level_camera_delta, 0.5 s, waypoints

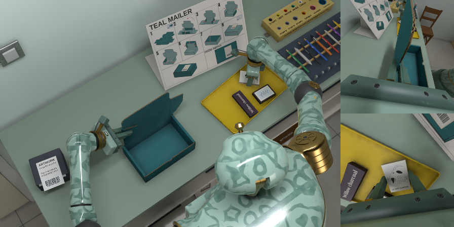R 326 1550 969, 0 100 0, 17 0 99, 58. L -162 1397 646, 68 55 49, 56 4 -83, 6. Base. Camera 1570, -1 89 46, 100 1 0

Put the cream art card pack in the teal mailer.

R500486500500500500498 L500504500499500501499 B500500500
